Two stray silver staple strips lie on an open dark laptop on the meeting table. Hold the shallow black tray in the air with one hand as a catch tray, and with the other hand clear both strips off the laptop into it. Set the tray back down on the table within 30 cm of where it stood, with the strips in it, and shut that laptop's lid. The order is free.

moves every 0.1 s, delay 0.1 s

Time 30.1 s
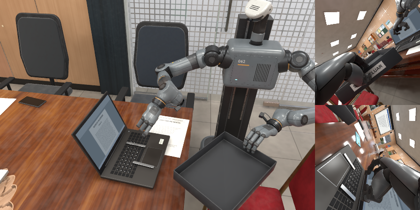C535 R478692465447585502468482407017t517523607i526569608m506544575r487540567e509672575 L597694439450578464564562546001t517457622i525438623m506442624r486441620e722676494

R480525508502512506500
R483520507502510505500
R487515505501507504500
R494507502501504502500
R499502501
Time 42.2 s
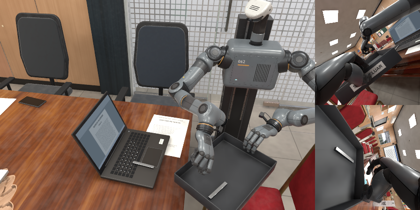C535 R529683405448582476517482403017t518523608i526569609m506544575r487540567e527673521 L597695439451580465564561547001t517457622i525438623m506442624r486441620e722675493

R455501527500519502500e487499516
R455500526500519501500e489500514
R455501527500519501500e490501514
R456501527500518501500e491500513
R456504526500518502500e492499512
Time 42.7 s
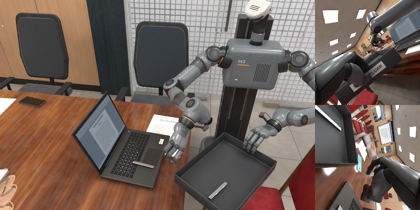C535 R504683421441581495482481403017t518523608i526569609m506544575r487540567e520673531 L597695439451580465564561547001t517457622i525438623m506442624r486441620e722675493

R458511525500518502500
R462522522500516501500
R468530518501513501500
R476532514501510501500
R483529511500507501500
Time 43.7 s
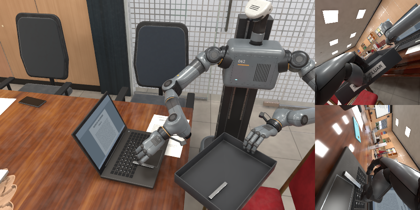C535 R478704437441579518449481416017t518523608i526569609m506544575r487540567e519679539 L597695439451580465564561547001t517457622i525438623m506442624r486441620e722675493

R500499501
R499504501
R499515500501500501500
R499522499
R499522499
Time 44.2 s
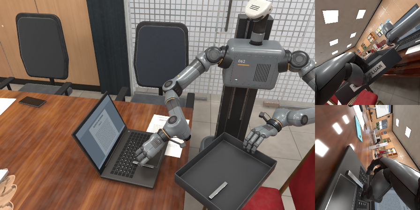C535 R478708437441578519449482416017t518523608i526569609m506544575r487540567e519679539 L597695439451580465564561547001t517457622i525438623m506442624r486441620e722675493

R500516500
R500507501500501500500
hold
hold
hold
hold
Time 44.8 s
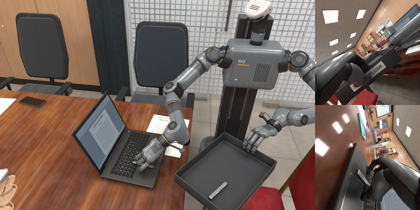C535 R478713437441578519449482416017t518523608i526569609m506544575r487540567e521681539 L597695439451580465564561547001t517457622i525438623m506442624r486441620e722675493

R500501501
R500503501
R501504500
R501504500
R500504500
R500499501 L500500500500500500500
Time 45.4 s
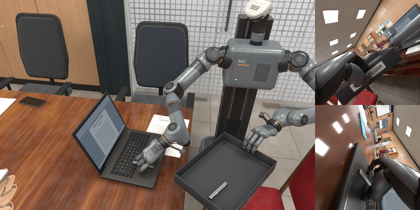C535 R478715437441578519448482416017t517523608i526569609m506544575r487540567e521682539 L597695439451580465564561547001t517457622i525438623m506442624r486441620e722675493

L500500500
hold
hold
hold
hold
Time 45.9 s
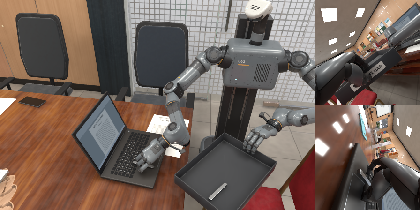C535 R478715437441578519448482416017t518523608i526569609m506544575r487540567e521682539 L597695439452581466565559548001t517457622i525438623m506442624r486441620e721674493

R500500500t500504500i500496500
Rt500505500i500495500
Ri500494500
Ri500494500
Rt500502500i500494500
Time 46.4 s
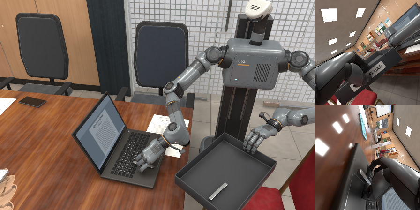C535 R478715437441578519448482416011t518527608i526565609m506544575r487540567e521682539 L597695439452581466565559548001t517457622i525438623m506442624r486441620e721674493

Ri500494500
Rt500503500i500494500
Rt500503500i500494500
Rt499504500i499494500
Rt500500499i500498498
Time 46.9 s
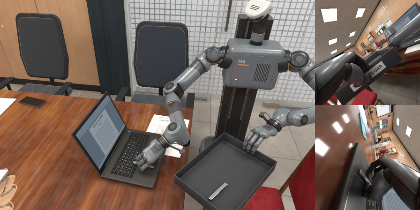C535 R478715437441578519448482416003t518530608i525556610m506544575r487540567e521682539 L597695439452581466565559548001t517457622i525438623m506442624r486441620e721674493

R500500500t501503498i500497497m500500498r500500498
R500501500t502506497i500495495m500500497r500500497
R500501500i500495497m500500497
R500501501t501507498i500493497m500500497r500500497
R500502501m500500497r500500497
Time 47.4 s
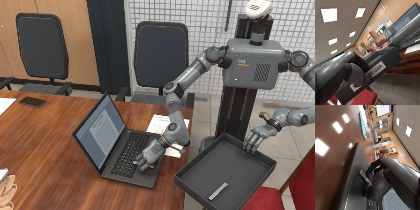C535 R478715437441578519448482416002t517531607i525555609m506544572r487540564e521682538 L597695439452581466565559548001t517457622i525438623m506442624r486441620e721674493

Rm500500497r500500497
R500501501m500500497r500500497
hold
R500502501m500500497r500501497
hold
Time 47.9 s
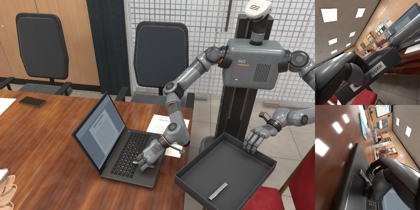C535 R478715437441578519449481416002t517531607i525555609m506544567r487541559e521682539 L597695439452581466565559548001t517457622i525438623m506442624r486441620e721674493

Rm500500497r500501498
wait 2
R500493500m500501499r500501499
R500486501
R502476500500499500500
R505469499500497500500
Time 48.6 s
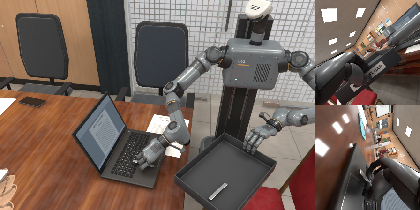C535 R478712437441578519449482416002t517531608i525555610m506545563r486543556e521681539 L597695439452581466565559548001t517457622i525438623m506442624r486441620e721674493

R509461495500495500500
R514458493500494500500
R522458490500491499500
R527461487500488499500
R533471484500485499500e499491493
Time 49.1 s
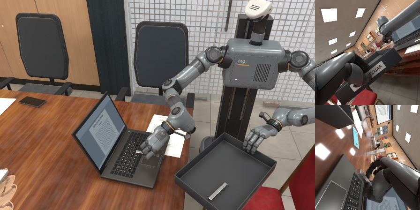C535 R484693433440579513458482411002t517531608i525555610m506545563r486543556e519676537 L597695439452581466565559548001t517457622i525438623m506442624r486441620e721674493

R537484482500483498500e500494494
R539494480500483498500
R540499480500482498500
R539499480500482498500
R539499480499482498500
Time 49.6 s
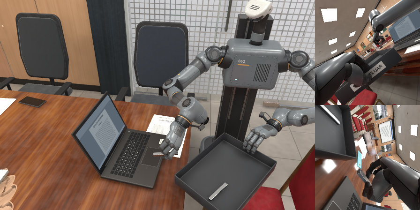C535 R504685421441581494487483402002t517531608i525555610m506545563r486543556e520674533 L597695439452581466565559548001t517457622i525438623m506442624r486441620e721674493

R539499480499482498500
R538499481500482499500
R538499480500482499500
R538499480500482498500
R538499480499482498500
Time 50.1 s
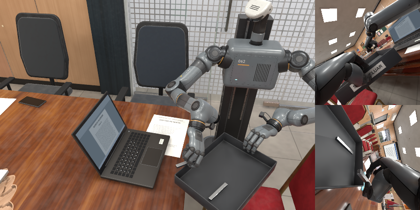C535 R525684409449582475520483404002t517531608i525555610m506545563r486543556e523674527 L597695439452581466565559548001t517457622i525438623m506442624r486441620e721674493

R537501481499483498500
R533511483500485498500
R526522486500488498500
R515529492500492499500
R505531498
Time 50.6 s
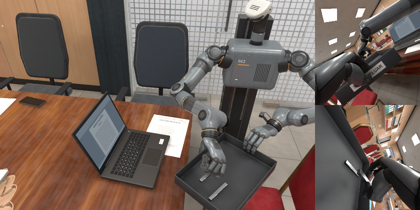C535 R544689398461584461547482414002t517531608i525555610m506545563r486543556e529674520 L597695439452581466565559548001t517457622i525438623m506442624r486441620e721674493

R501526501
R500519501
R500510500499500500500
hold
R500499501
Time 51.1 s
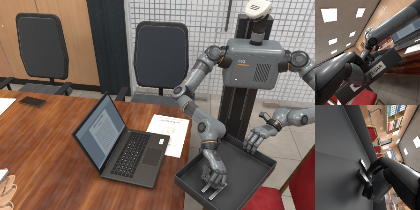C535 R546702397463584460549481415002t517531608i525555610m506545563r486543556e531679522 L597695439452581466565559548001t517457622i525438623m506442624r486441620e721674493

hold
hold
hold
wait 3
R500499500t501503499i499496498
Rt500501500i500499500
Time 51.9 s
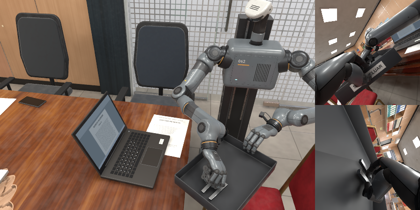C535 R546702397463583460549481415003t517531608i525555610m506545563r486543556e531679522 L597695439452581466565559548001t517457622i525438623m506442624r486441620e721674493

Rt500499500i500501500
Rt500498500i500502500
Rt500497499i500502499
Rt500497500i500503500
Rt500493500i501511499m500499504r500499504
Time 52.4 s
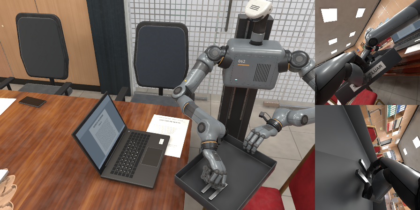C535 R546702397463583460549481415007t517528607i525557610m506545563r486543556e531679522 L597695439452581466565559548001t517457622i525438623m506442624r486441620e721674493

Rt501496500m500498507r500499505
Rt501499500m500499508r500499505
Rt500502500i500502500m500500506r500499505
Rt500502500m500501505r500499505
Rr500499504
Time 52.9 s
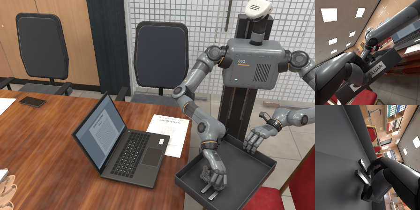C535 R546702397463583460549481415014t517525607i526568609m506543572r487541563e531679522 L597695439452581466565559548001t517457622i525438623m506442624r486441620e721674493

Rm500500502
Rr500500501
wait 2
R500494501
R500486501
R500478501
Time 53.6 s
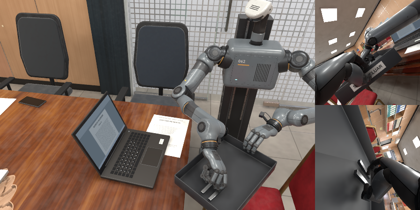C535 R545700397462583460549481415013t517526607i526567609m506544575r487540566e531678522 L597695439452581466565559548001t517457622i525438623m506442624r486441620e721674493

R501473501
R500469504500499498500e491485498
R498465510501497496500e487484502 Lt505471485m500513493r500505498
R497466516501495493500e485487507
R497474520502494491500
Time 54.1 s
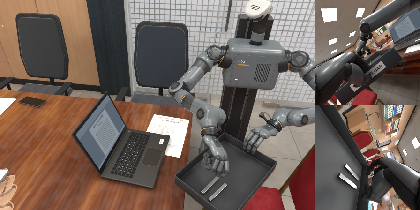C535 R545684399468585459551479417013t517526607i526567609m506544575r487540566e527672521 L597695439452581466565559548001t517457622i525438623m506442624r486441620e721674493

R497481521502493491500
R497485519501493491500
R498489513501496493500
R499495506501498497500
hold
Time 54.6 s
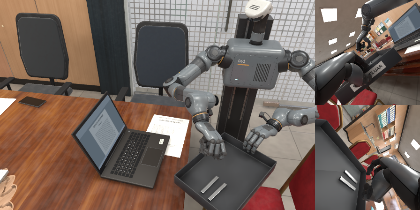C535 R545675409485589458556473422013t517526607i526567609m506544575r487540566e520669528 L597695439452581466565559548001t517457622i525438623m506442624r486441620e721674493

hold
hold
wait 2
Rt500497504i500504506m500500504r500500501
Rt499488512i501516514m500502520r500499513
Rt499474515i502529514m500529543r500513540
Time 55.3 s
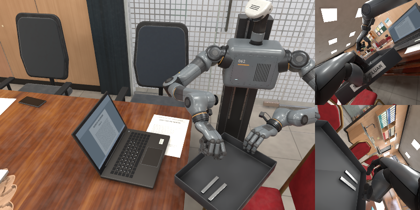C535 R545675408485590458556473422015t517525608i526569611m506544576r487540567e520669528 L597695439452581466565559548001t517457622i525438623m506442624r486441620e721674493

Rt500469511i503529508m500555543r497544552
Rt501476503i502521500m500552526r495560539
Rm500537506r496551514
Rt500494498m500517500r498524500
Rr499512498
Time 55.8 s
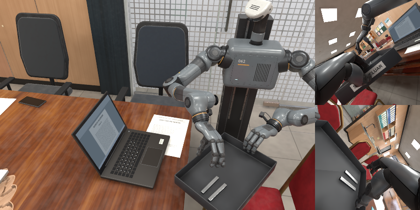C535 R545675408485590458556473422094t517491623i529603625m506599625r483595623e520669528 L597695439452581466565559548001t517457622i525438623m506442624r486441620e721674493

hold
Rt500499500
R500499502500500499500t500511502i500498500m500496500r500496499
R499500506500499497500t500517502i499492500m500490500r501489500
R498502510501497496500t500516501i499490499m500489499r501489500
